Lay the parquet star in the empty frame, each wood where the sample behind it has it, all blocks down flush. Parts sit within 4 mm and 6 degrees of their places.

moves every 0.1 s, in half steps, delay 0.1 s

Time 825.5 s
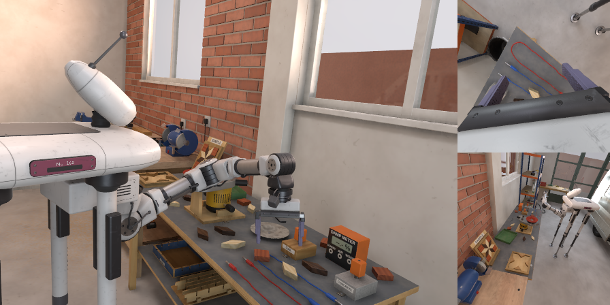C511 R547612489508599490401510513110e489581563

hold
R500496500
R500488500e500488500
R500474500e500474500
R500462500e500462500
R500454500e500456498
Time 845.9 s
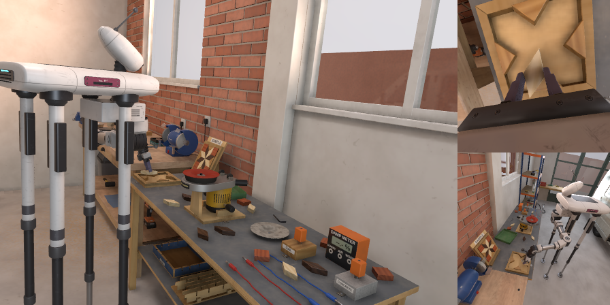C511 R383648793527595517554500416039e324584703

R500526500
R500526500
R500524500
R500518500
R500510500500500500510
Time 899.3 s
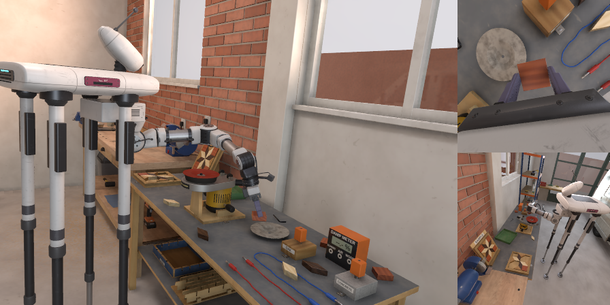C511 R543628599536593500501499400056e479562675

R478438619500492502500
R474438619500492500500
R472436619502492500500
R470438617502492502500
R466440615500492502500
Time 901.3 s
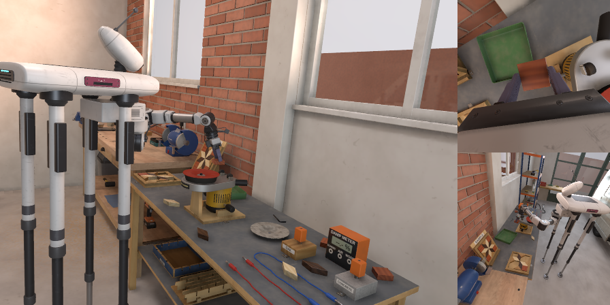C511 R493604722533594511533500406056e387555735

R421548596500490500500
R419548594500490500500
R417548592500490500500
R416548590500490500500
R414550588500492500500e433542475
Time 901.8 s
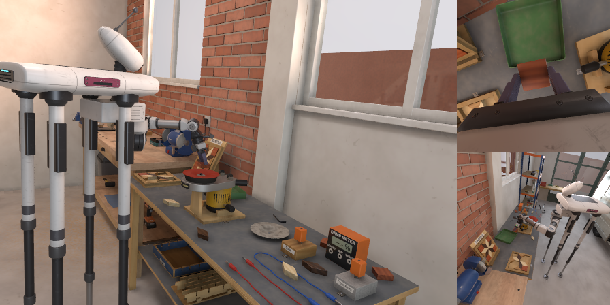C511 R471617748532594514541500409056e364564731

R412548586500492500500
R408548584502492500500
R406548582502492500500
R404550579500492500500
R404548577500492500500
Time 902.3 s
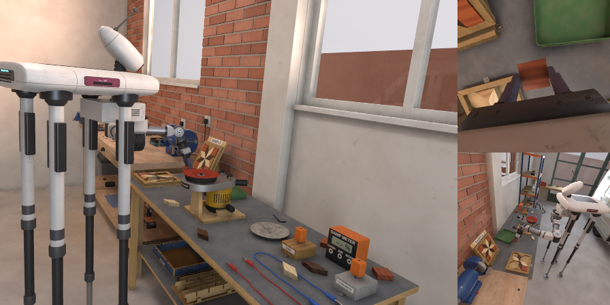C511 R447630770531594517547500412056e347574724

R402550575500494500500
R404548571502494500500
R417550556
R438548541500496500500
R467534522
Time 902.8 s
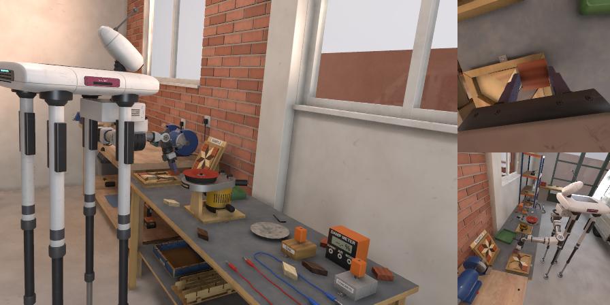C511 R423643788530594518552500414056e338581717

R490516508
R500506500
hold
hold
hold
hold
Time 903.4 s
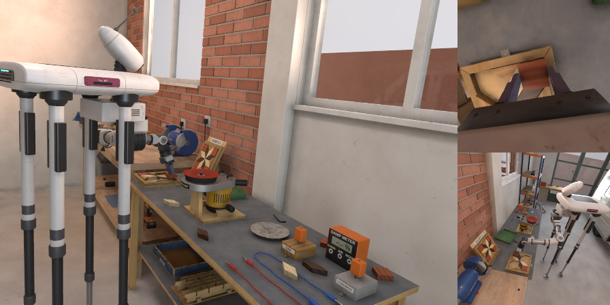C511 R420647790530594518552500415056e337584716

hold
R502498498
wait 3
R500506502502500500500
R502510506
R502514504
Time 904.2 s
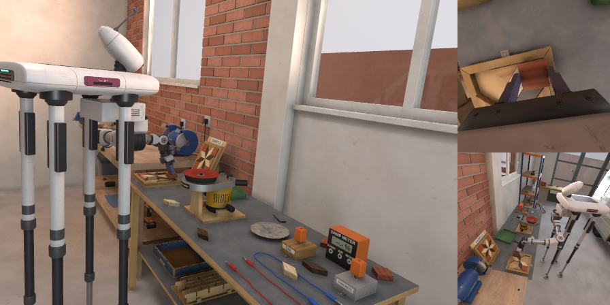C511 R420647789530594518552500415056e337584716

R500516502
R500520500
R500520500
R500514500
R500506500500500500510
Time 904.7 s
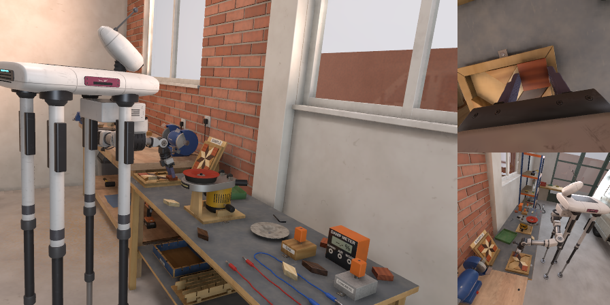C511 R420652790530594519552500415056e338586716

R500502500
hold
hold
hold
hold
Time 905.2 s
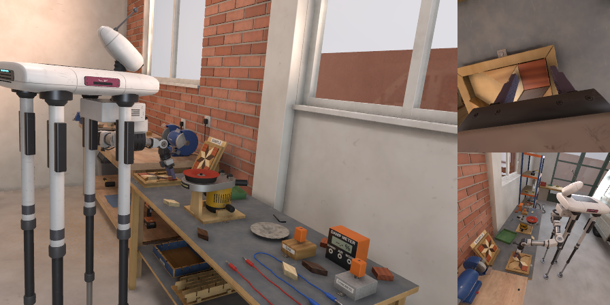C511 R420653790530594519552500415066e338587716

hold
hold
R500476500
R500448500
R500410500
R500384500
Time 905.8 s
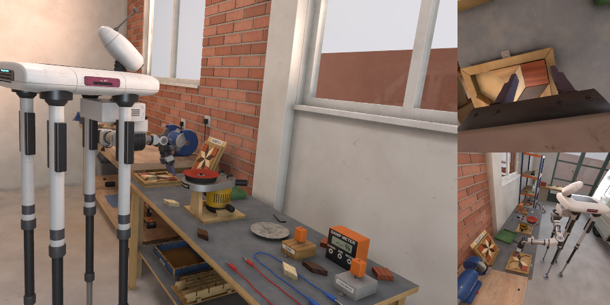C511 R420646790530594519552500415066e337584716

R500368500500500502500
R500366500
R500366498e504442502
R500376498e508446502
R500404500
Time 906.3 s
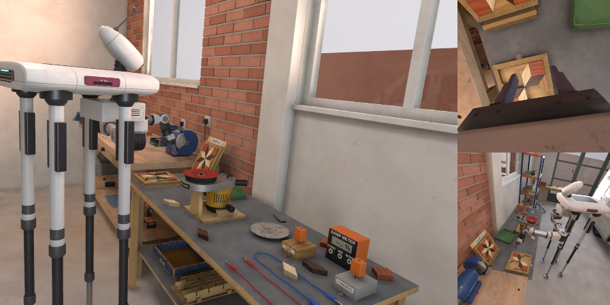C511 R420611790529594519553501415066e337567717

R502436500
R502468500
R500490502
hold
hold
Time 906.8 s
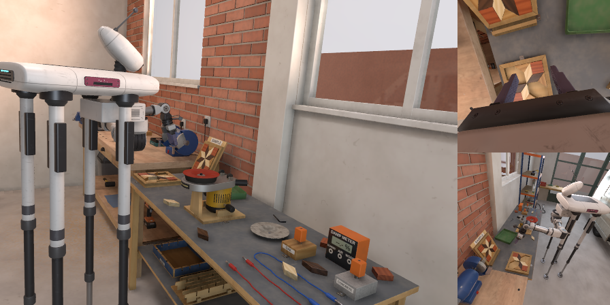C511 R421599790529594519553501415066e339560717

hold
hold
hold
R498502500
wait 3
B500499500
B499498500
B499495500
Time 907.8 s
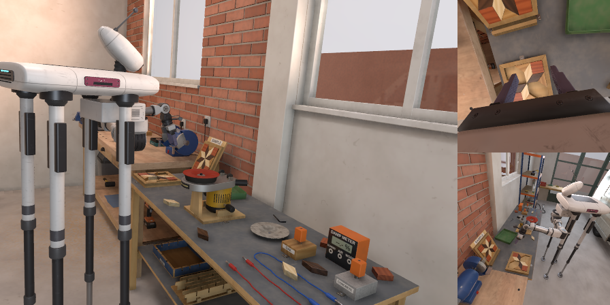C511 R420599790529594519553501415066e338560717

B498493500
B497490500
B496487500
B496485500
B496483500
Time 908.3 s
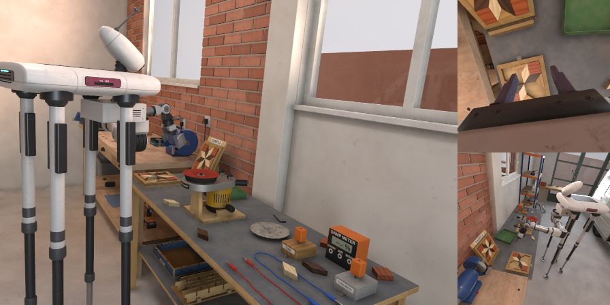C511 R423599786529594519553501415066e341560713

B495480501
B494478501
B494476500
B493474500
B492471500
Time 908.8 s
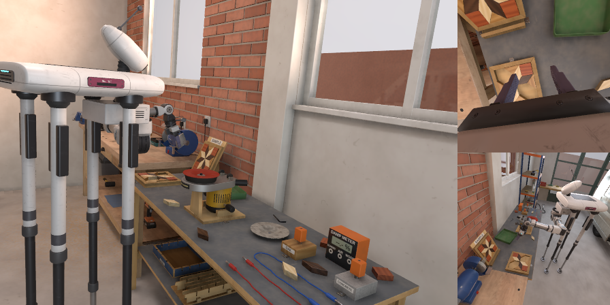C511 R428599777529594519553501415066e346560704

B492469501
B492468501
B491466501
B490464500
B490462500
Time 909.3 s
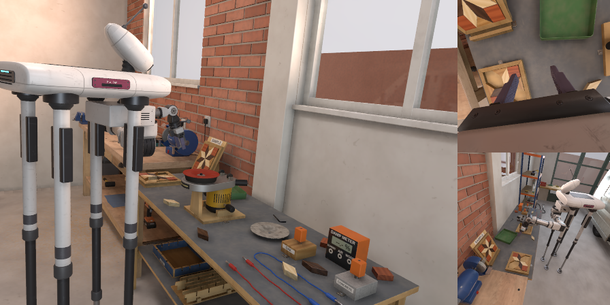C511 R437599763529594519553501415066e355560689

B490461500
B490460501
B489458501
B488457501
B488456500
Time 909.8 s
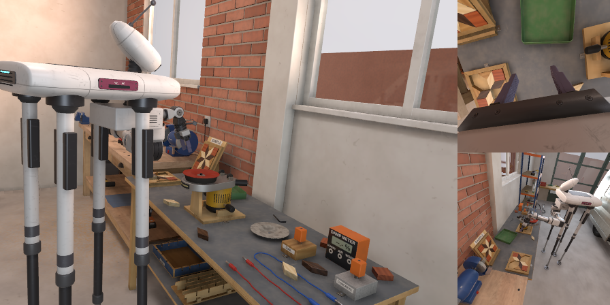C511 R448599745529594519553501415066e367560671

B488455500
B488454501
B488454501
B488454501
B488453501
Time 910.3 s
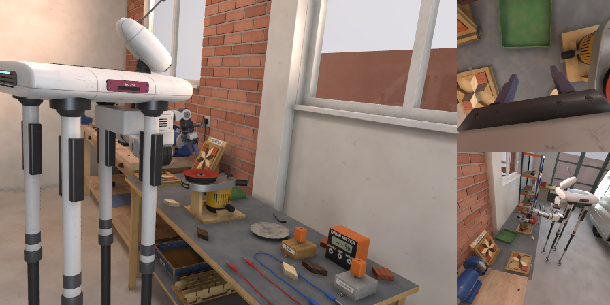C511 R461599724529594519553501415066e380560650

B488452501
B487452500
B487453500
B487453501
B488453501
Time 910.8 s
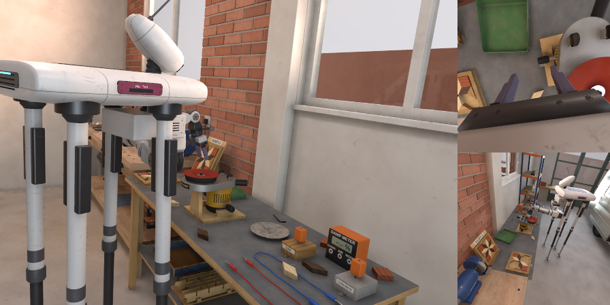C511 R475599702529594519554501416066e393560628

B488454501
B488454500
B488455501
B488456501
B489457501
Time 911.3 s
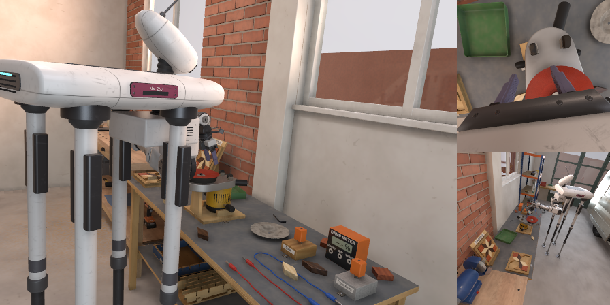C511 R488599681529594519554501416066e407560607

B489458500
B489459500
B489460500
R500500500 B490462501
B491464501
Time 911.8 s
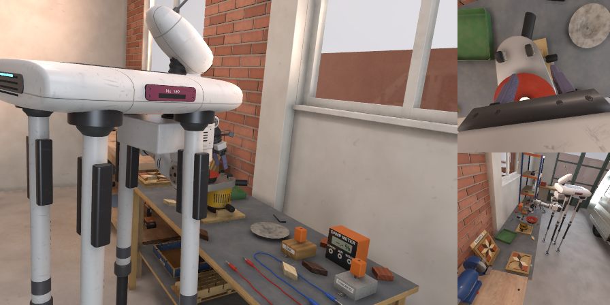C511 R500599662529594519554501416066e419560588

B491465501
B491467500
B492469500
B493471500
B493473501
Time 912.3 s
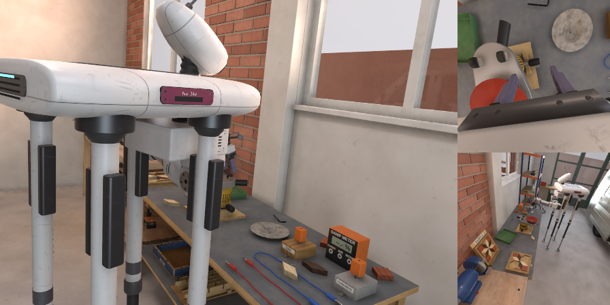C511 R510599646529594520554501416066e429560572

B493475501
B494478500
B495480500
B495482500
B496484500
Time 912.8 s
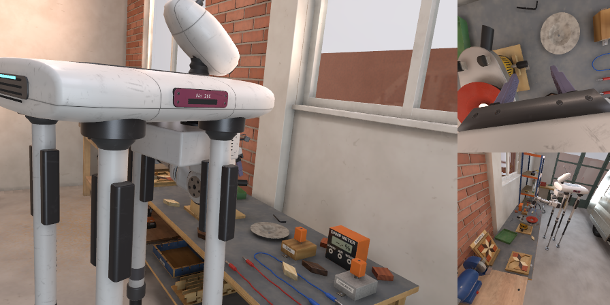C511 R517599635529594520554501416066e436560561

B496487500
B497490500
B498492500
B499495500
B499497501
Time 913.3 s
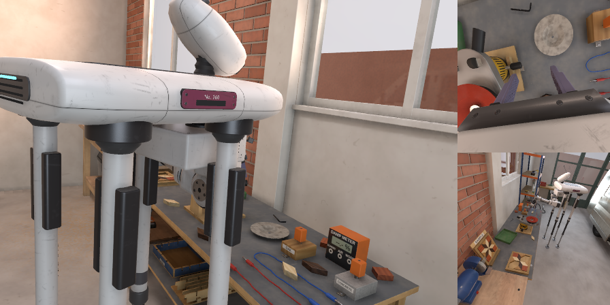C511 R520599630529594519554501416066e440560555

hold
hold
hold
hold
R521500485500498500500
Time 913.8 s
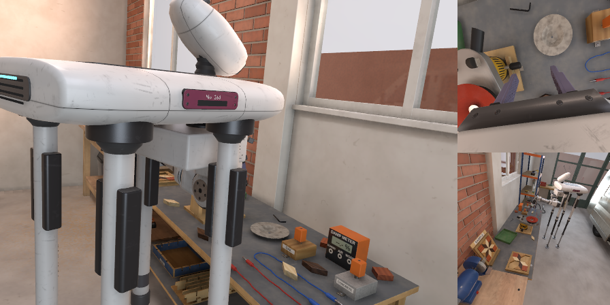C511 R520599629529594520554501416066e440560554

R546500468500494500507
R575504450500490500500
R595506434500486500500
R608510427500484500500
R608512425500482502500
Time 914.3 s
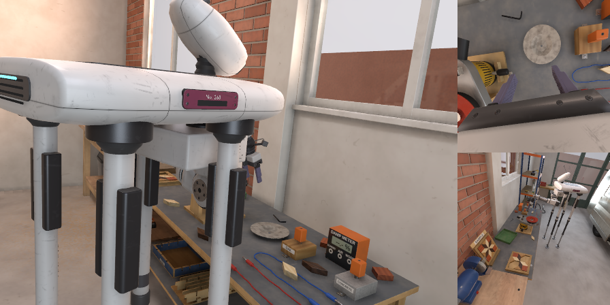C511 R538600617528594522561501421073e443557557

R608516425500480500500
R608516427500478500500
R608518427500476500500e584486538
R608520427500476500500e594486537
R608520427500476500500
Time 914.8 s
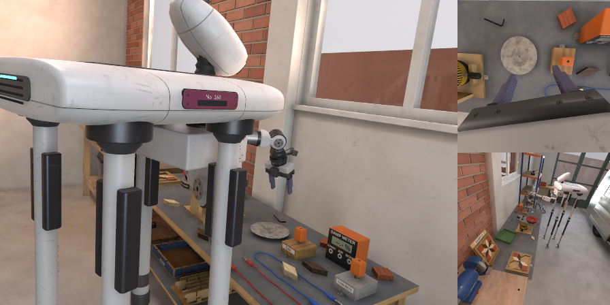C511 R567604598522594527575501434073e461551565

R606520429500474500500
R606520427500474498500
R608522427500474498500
R608522427500474500500
R608522427500474500500
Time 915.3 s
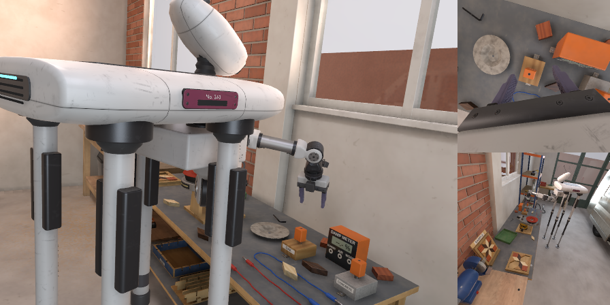C511 R595610578516593532588500453073e492547572

R608520427500474500500
R608520427500476500500
R608522427500478498500
R608524427502478498500
R606528427502480500500
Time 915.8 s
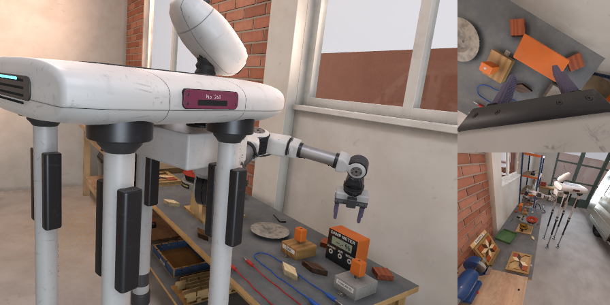C511 R624616559509594534597500474073e529549566

R606534427500482500500
R603548433500486498500
R597564441500488498500
R578588466500492498500
R556602495500494498500
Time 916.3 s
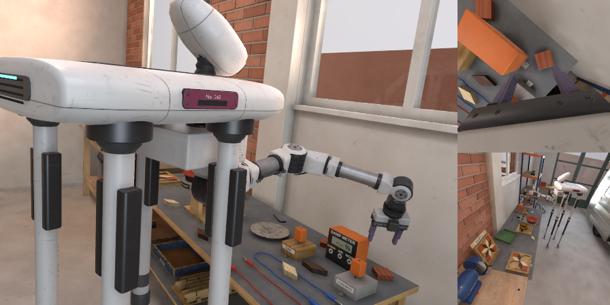C511 R650629541503593535599501489073e560559548

R535590530
R520562549
R508534542
R503512518
R502502504
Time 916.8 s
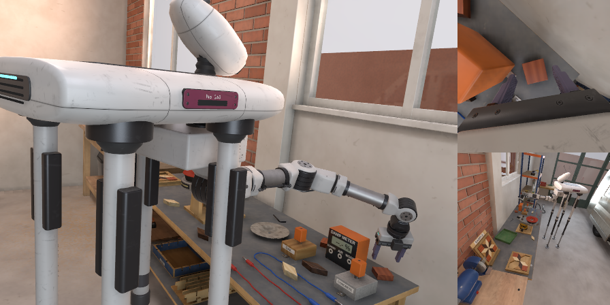C511 R657646548503593536600500491073e567572541

R500500502
hold
hold
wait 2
R498512500500496500500
R498526498500494500500
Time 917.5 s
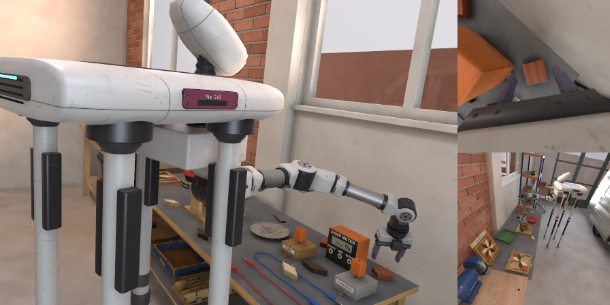C511 R657646548503593536600500490073e567572541

R498538498500494500500
R498540498500494500500
R498538498
R500530498
R500520500
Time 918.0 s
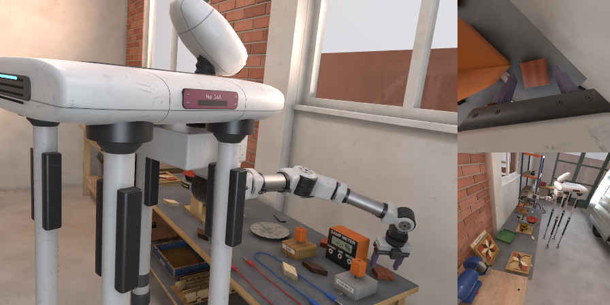C511 R656655548502593536600500495073e568577539

R500512500
hold
hold
R500500500500500500472
hold
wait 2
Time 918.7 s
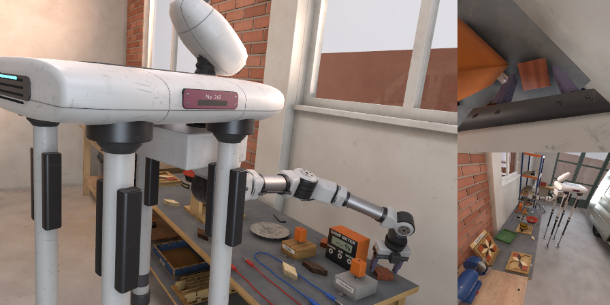C511 R656658548502593536600500495073e569579539

hold
hold
hold
hold
R500474502
R500446502
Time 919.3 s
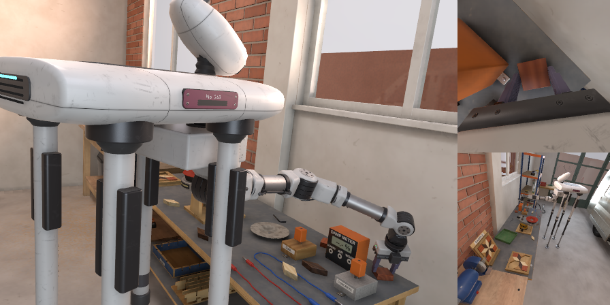C511 R656658548502593536600500495056e569579539

R500408500
R500384500
R500368500
R500366500
R500366500
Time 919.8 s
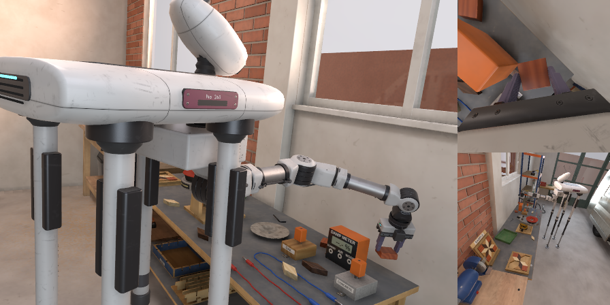C511 R657633548502593536600500495056e567566542

R500366500
R500366500
R500366500
R500366502
R502366500
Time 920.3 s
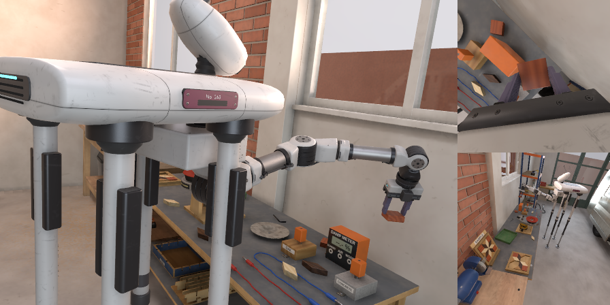C511 R656598548502593536600500496056e565549538

R502366500
R502374500
R500406500
R500440500502502500500
R502458502
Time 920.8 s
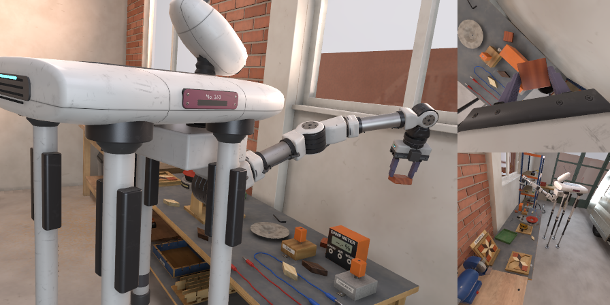C511 R656565548502594535600500496056e569536526

R502460502
R502460500
R504460500
R500466500e532504413
R498480498e517506447
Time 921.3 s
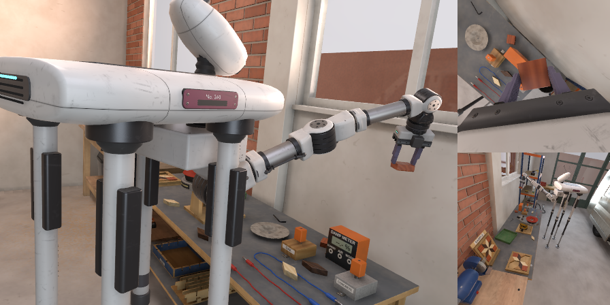C511 R657554548502594535600500495056e574534513

R498492500
hold
hold
hold
R494502506500498500500e473488557
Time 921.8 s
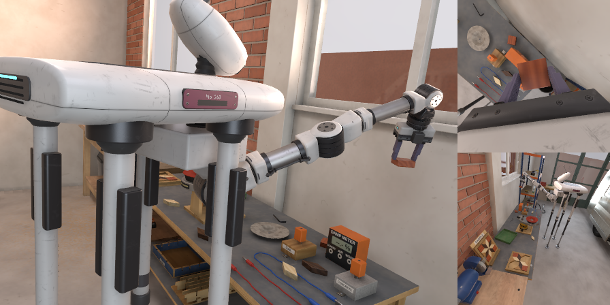C511 R656552548502593536600500495056e576534506

R484504509e457484594
R469504517500498500500e449482600
R451510524498496500500e435482603
R428514535500492500500
R406520548500490500500
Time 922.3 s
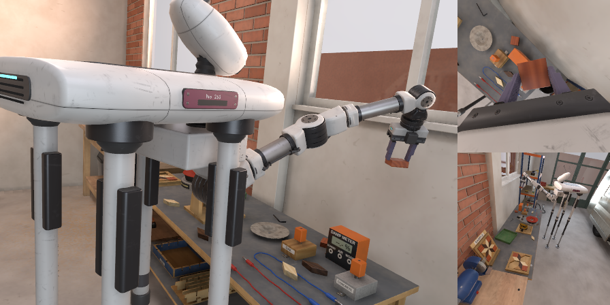C511 R651553551501593536600500497056e565531526

R391522555498490502500
R387524557498490502500
R389524555498490502500
R389524557498488500500
R389524557498488500500
